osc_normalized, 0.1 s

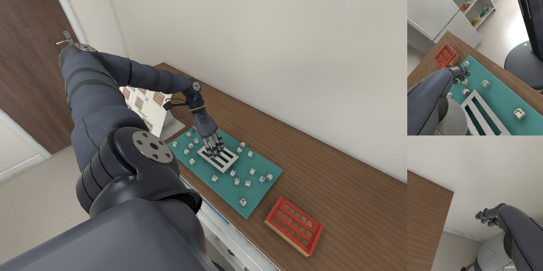R 486 -199 471, 0 0 -100, 100 0 0, 96, tips 15 -12 123, 21 106 124, 4 106 125, -13 107 122, -28 104 102. L 314 443 129, 0 0 -100, 2 100 0, 96, tips 15 29 113, 21 -122 114, 4 -122 115, -13 -123 111, -29 -119 90. Base. Head 59 47. Camera 91 68 652, 35 58 -73, 85 -52 0

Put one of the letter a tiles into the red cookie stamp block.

[0.000, 0.000, 0.000, 0.000, 0.000, 0.000, -1.00, 0.000, 0.000, 0.000, 0.000, 0.000, 0.000, 0.000, 0.000, 0.000, 0.000, 0.000, 0.000, 0.000, 0.000, 0.000, 0.000, 0.000, 0.000, 0.000, 0.000, 0.000, -1.00, 0.002, -0.025, 0.019, -0.010, 0.026, 0.019, 0.000, 0.154, -0.009, 0.000, 0.122, 0.019, 0.000, 0.047, 0.029, 0.000, 0.000, 0.000, 0.000, 0.000]
